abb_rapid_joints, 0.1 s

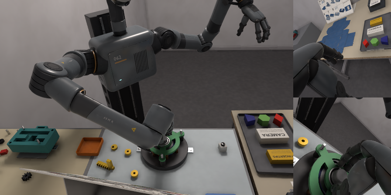R joints 101 57 -114 88 -29 72 65, 475 -81 74, 2 1 -100, -76 64 -1, 40, tips 17 18 123, 26 74 124, 6 75 124, -13 40 67. L joints -1 64 56 123 80 -113 11, 371 504 281, 0 0 -100, -100 0 0, 96, tips 17 13 122, 29 -106 123, 6 -107 125, -18 -107 121. Torso joints 588. Base. Camera 941 -355 663, -73 36 -58, 52 85 -12
T_ROB_R: MoveAbsJ [101.1,56.9,-113.8,88.2,-29.0,72.5,64.7], vmax, fine, tool0;
T_ROB_R: g_MoveTo 39.9;
T_ROB_R: Set_thumb [17.1,18.3,123.4];
T_ROB_R: Set_index [26.0,74.5,124.5];
T_ROB_R: Set_middle [5.6,74.9,124.5];
T_ROB_R: Set_ring [-13.1,40.4,66.7];
T_ROB_L: MoveAbsJ [-1.0,63.8,56.1,123.1,80.3,-113.2,11.3], vmax, fine, tool0;
T_ROB_L: g_MoveTo 96.0;
T_ROB_L: Set_thumb [16.9,12.6,122.0];
T_ROB_L: Set_index [29.1,-106.0,123.5];
T_ROB_L: Set_middle [5.6,-106.9,124.6];
T_ROB_L: Set_ring [-18.0,-107.0,121.0];
Set_torso [587.6];
Set_base [0.0,0.0,0.0];

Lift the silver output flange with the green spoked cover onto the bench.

T_ROB_R: MoveAbsJ [101.1,56.9,-113.9,88.1,-29.0,72.3,64.7], vmax, fine, tool0;
T_ROB_R: g_MoveTo 33.0;
T_ROB_R: Set_thumb [17.0,24.3,123.4];
T_ROB_R: Set_index [25.6,71.0,124.4];
T_ROB_R: Set_middle [5.6,69.4,124.5];
T_ROB_R: Set_ring [-13.2,40.4,66.8];
T_ROB_L: MoveAbsJ [-0.9,63.9,55.9,123.0,80.3,-113.1,11.4], vmax, fine, tool0;
Set_base [0.1,0.0,0.0];
